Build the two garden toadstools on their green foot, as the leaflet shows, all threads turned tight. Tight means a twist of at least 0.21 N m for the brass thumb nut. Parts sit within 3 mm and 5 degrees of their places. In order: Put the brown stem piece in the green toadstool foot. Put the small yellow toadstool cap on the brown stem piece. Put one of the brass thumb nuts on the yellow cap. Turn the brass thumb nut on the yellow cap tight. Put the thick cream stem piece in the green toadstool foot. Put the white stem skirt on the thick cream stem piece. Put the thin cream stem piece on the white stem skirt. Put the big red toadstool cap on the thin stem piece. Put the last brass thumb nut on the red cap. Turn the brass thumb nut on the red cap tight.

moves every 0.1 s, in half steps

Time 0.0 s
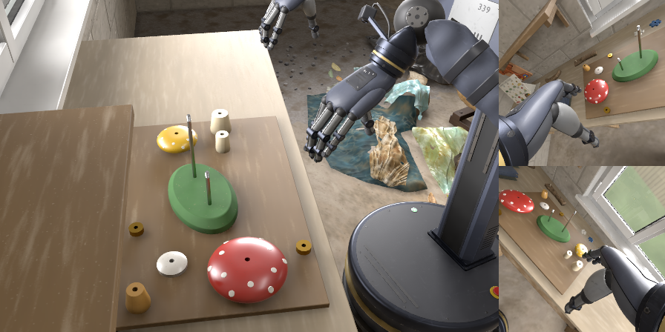C539 R523632520500600500409500458096t515488623i521606624m504606625r487607622l472604602e532611606 L537630425500600500591500542096t515512623i521394624m504394625r487393622l472396602e617616389

hold
B504500501
B516500504
B530500508
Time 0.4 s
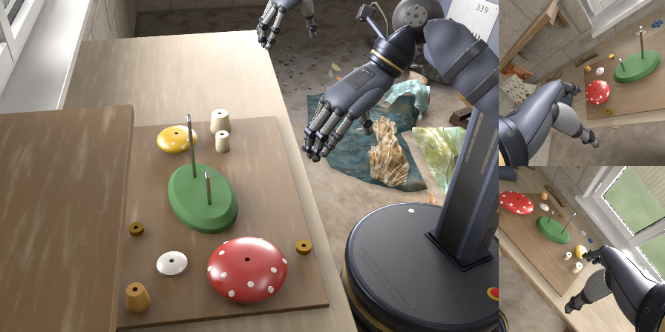C539 R522631519500600500409500458096t515488623i521606624m504606625r487607622l472604602e529611604 L536630424499600500591501542096t515512623i521394624m504394625r487393622l472396602e615616388

B543501512
B553501515
B558501515
B557501514
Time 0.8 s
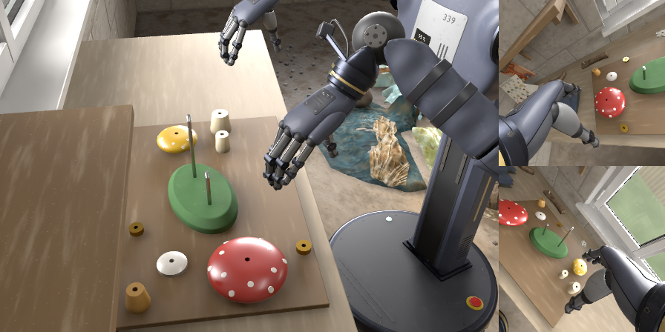C539 R498632502500600500411500454096t515488623i521606624m504606625r487607622l472604602e506611590 L517631407500600500589500546096t515512623i521394624m504394625r487393622l472396602e601616377

B552501514
B544501512
B532500508
B518500503
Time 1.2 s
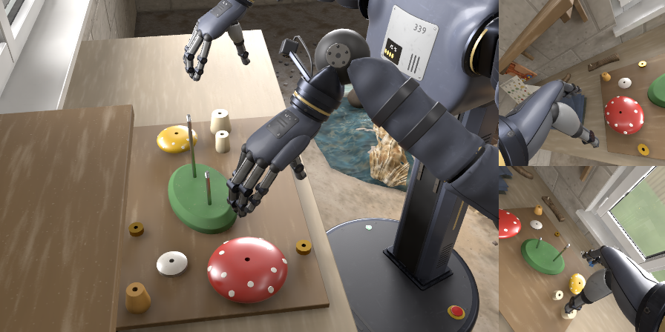C539 R483632489501600500413501451096t515488623i521606624m504606625r487607622l472604602e486611576 L504631395500600500587499549096t515512623i521394624m504394625r487393622l472396602e588616367

hold
hold
hold
hold
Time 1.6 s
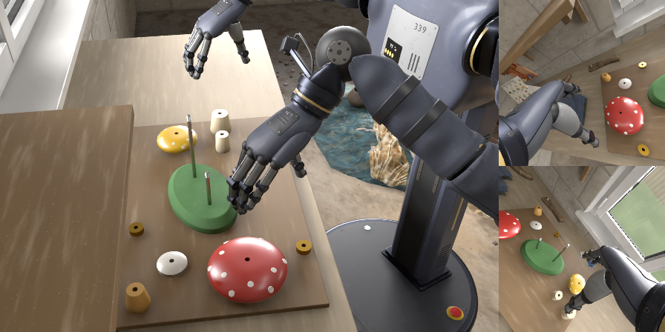C539 R484631490500600500413500451096t515488623i521606624m504606625r487607622l472604602e485611575 L505630396500600500587500549096t515512623i521394624m504394625r487393622l472396602e587616366

hold
hold
hold
hold
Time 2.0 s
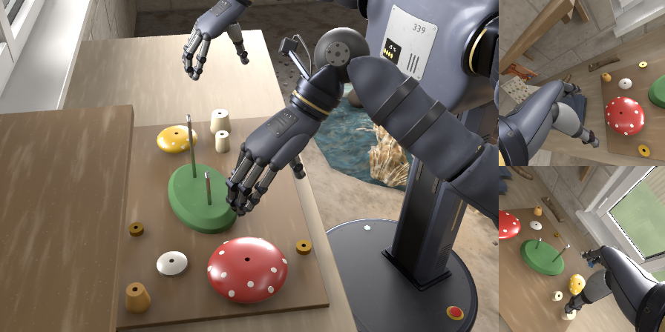C539 R483631490500600500413500451096t515488623i521606624m504606625r487607622l472604602e485611575 L505630396500600500587500549096t515512623i521394624m504394625r487393622l472396602e587616366

hold
hold
hold
Li501500500r500508501l500501501
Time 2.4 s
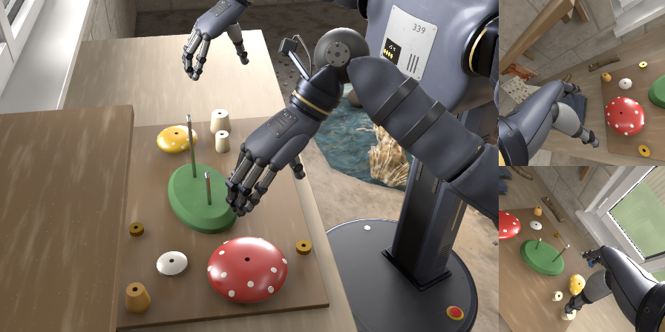C539 R483632489500600500413500451096t515488623i521606624m504606625r487607622l472604602e485611575 L505631396500600500587500549096t515512623i521394624m504394625r488394622l472396602e587616366

Li502500500m501500500r500538496l502520507
Li502500500m502500500r502562471l505552498
Lr502551450l507561471
Lr503523453l505538452
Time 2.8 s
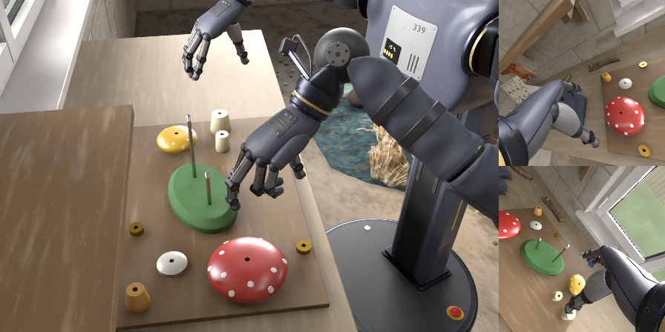C539 R483632489500600500413500451096t515488623i521606624m504606625r487607622l472604602e485611575 L505631396500600500587500549096t515512623i523394624m506394625r490459582l478459587e587616366

Lr501504475l502511465
Ll500499484
Lr500500498
R491508505 L489504499t500492501i500511501m500508500r500500499l500500497
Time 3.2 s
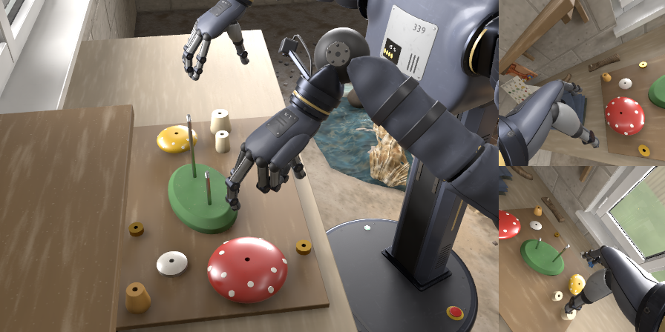C539 R483632489500600500413500451096t515488623i521606624m504606625r487607622l472604602e485611575 L505631395500600500587500549096t515512623i523395625m506394625r490460567l479461561e587616366

R476520515500502500500 L471512496500504500500t500488501i500515501m500512500
R458540525 L448524494500506500500t500487501i501513500m500512500
R445560530500504500500 L428536492500508500500t500488500i501509500m500512500
R439574536500504500500 L418546493500510500500t500494500m500505500
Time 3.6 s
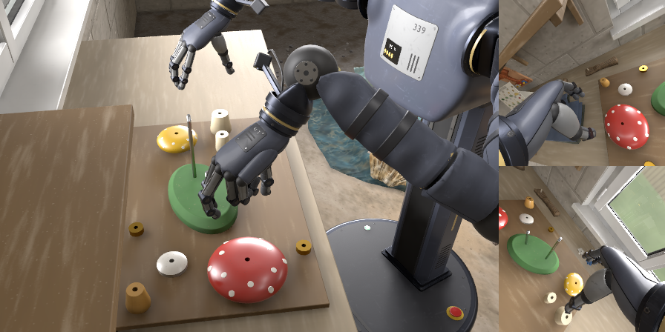C539 R473642495500600500412500453096t515488623i521606624m504606625r487607622l472604602e489615583 L492637394501600500589499545069t515495624i524413625m506410625r490460566l478461560e582618369

R440580534500504500500 L417554491498510501500t500495500i500503500m500505500
R444582533500506500500 L421556490500510503500t500496500i500502500m500502500r500500499
R446584532 L421558490501510502500t500487500i499506500m500506500r500500498l501500498
R449584529498504501500 L421562490500510500500t500497500i500502500m500502500r500499500l501500500
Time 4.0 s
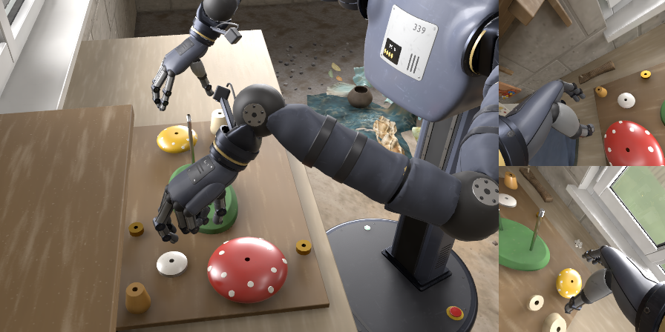C539 R461660502501600500410501456096t515488623i521606624m504606625r487607622l472604602e496619592 L475649392501600501593499538055t515487625i524418625m506415625r490460565l479461559e572623375

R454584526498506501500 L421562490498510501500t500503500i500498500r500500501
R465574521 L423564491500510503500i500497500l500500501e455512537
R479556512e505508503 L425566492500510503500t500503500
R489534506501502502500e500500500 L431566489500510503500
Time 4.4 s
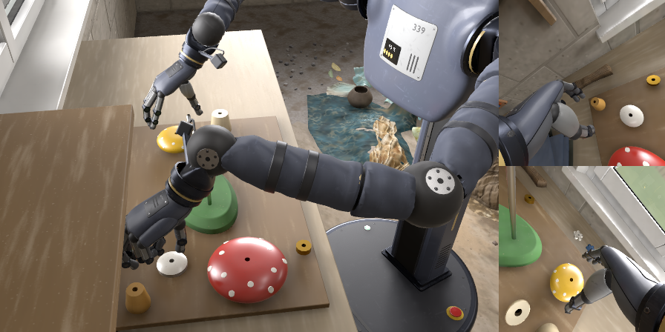C539 R454675506501600500409501458096t515488623i521606624m504606625r487607622l472604602e498622595 L458663390501600501595499530061t515491624i524415625m506415625r490460566l479461560e561625384

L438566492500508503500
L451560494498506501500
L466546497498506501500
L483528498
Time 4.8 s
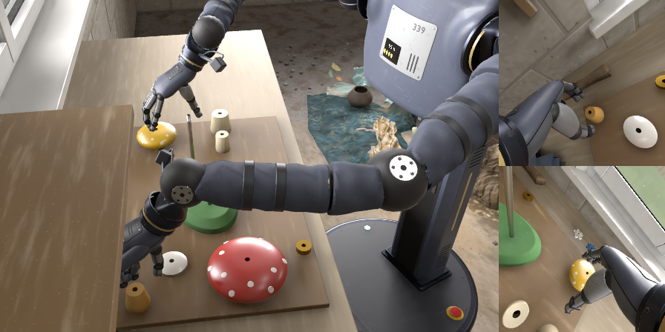C539 R454676506500600501409500458096t515488623i521606624m504606625r487607622l472604602e498621594 L449674389501600500597499526061t515491625i524415625m506415625r490460566l479461560e552628394

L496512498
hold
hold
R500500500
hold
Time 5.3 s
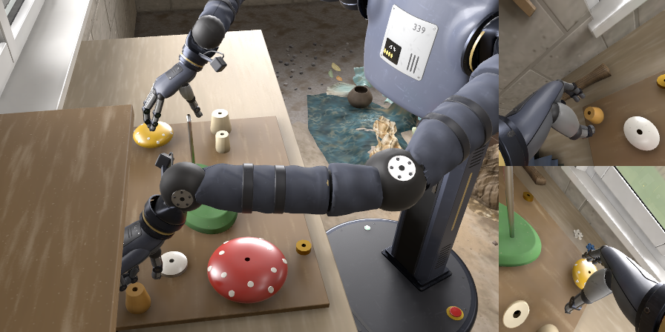C539 R454676506500600501409500458096t515488623i521606624m504606625r487607622l472604602e498621594 L448676389500600500597500525061t515491625i524415625m506415625r490460566l479461560e552628395

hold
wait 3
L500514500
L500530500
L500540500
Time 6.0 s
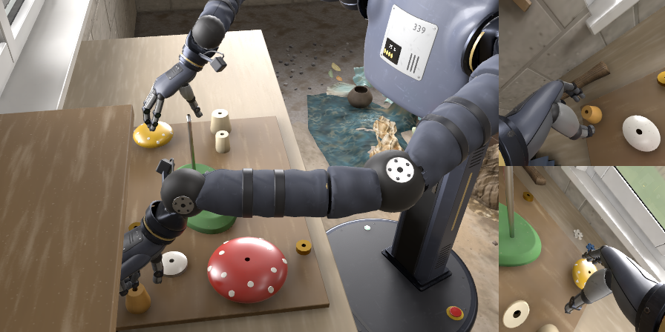C539 R454676506500600500409500458096t515488623i521606624m504606625r487607622l472604602e498621594 L448679389500600500597500525061t515491625i524415625m506415625r490460566l479461560e552630396

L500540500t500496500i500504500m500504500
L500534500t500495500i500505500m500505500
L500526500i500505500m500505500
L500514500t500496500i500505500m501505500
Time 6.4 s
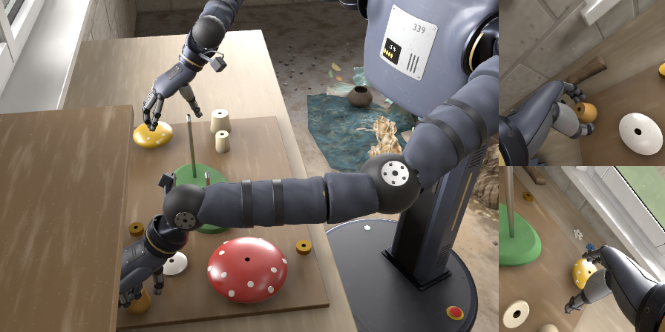C539 R454676506500600501409500458096t515488623i521606624m504606625r487607622l472604602e498621594 L448687389500600500597500526051t515487625i524420626m506420625r490460566l479461560e552633398

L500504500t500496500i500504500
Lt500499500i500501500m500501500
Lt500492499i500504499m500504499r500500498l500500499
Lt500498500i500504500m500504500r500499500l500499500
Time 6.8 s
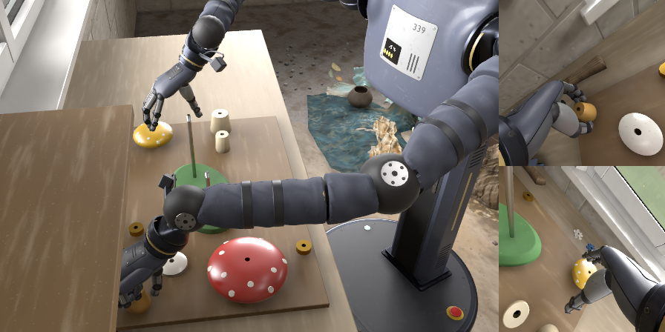C539 R454676506500600500409500458096t515488623i521606624m504606625r487607622l472604602e498621594 L448687389500600500597500525041t515481624i524425625m506424625r490460565l479461559e551633398

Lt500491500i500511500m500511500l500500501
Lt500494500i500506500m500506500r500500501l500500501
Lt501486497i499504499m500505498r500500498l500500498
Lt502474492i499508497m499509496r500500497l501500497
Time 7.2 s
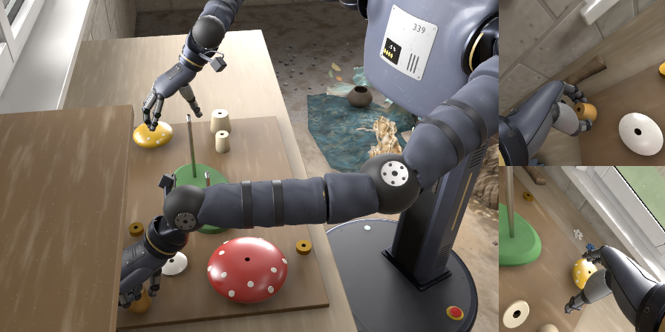C539 R454676506500600501409500458096t515488623i521606624m504606625r487607622l472604602e498621594 L448687389500600500597500525033t516477624i523430625m506429625r490460565l478461559e552633398

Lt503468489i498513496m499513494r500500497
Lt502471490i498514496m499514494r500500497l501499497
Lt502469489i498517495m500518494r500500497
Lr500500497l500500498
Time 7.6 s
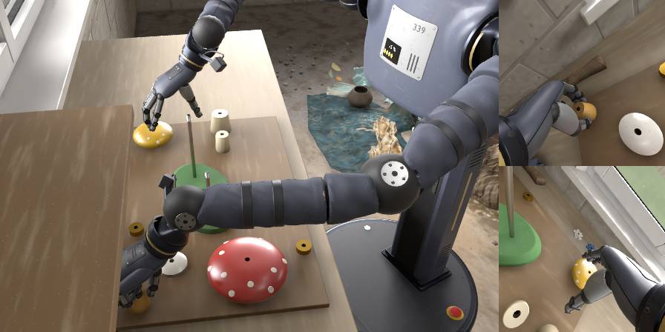C539 R454676506500600501409500458096t515488623i521606624m504606625r487607622l472604602e498621594 L448687389500600500597500525031t516475624i523430625m506429625r490460561l479460555e552633398

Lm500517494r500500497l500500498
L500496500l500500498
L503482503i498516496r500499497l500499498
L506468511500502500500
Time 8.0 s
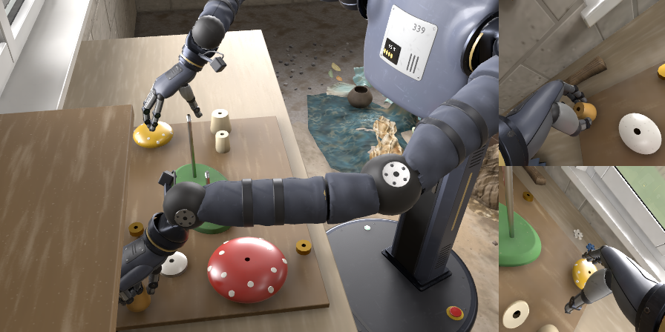C539 R454676506500600501409500458096t515488623i521606624m504606625r487607622l472604602e498621594 L448685389500600500597500525030t515476624i524430625m505429625r491459558l479459553e552633398

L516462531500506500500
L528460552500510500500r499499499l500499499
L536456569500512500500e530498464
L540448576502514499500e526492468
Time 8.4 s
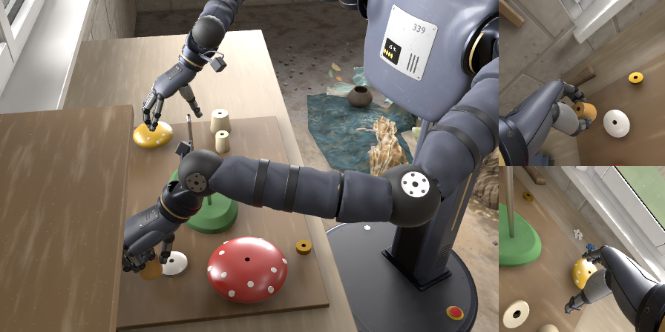C539 R454676506500600501409500458096t515488623i521606624m504606625r487607622l472604602e498621594 L455675401500600500598500518030t515476624i524431625m505429625r490458557l478458552e557632391

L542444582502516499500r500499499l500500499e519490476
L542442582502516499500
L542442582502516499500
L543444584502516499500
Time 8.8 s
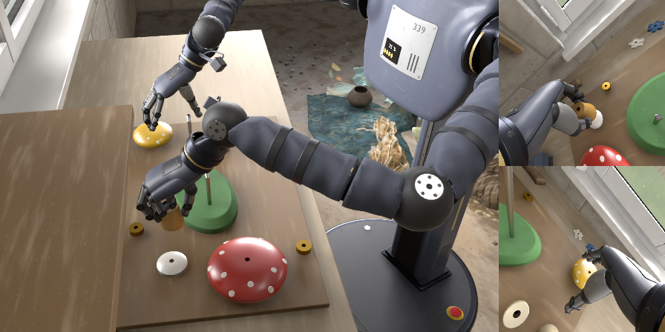C539 R454676506500600501409500458096t515488623i521606624m504606625r487607622l472604602e498621594 L464663419500600500600500506030t515476624i524431625m505429625r490457556l478458551e560630387

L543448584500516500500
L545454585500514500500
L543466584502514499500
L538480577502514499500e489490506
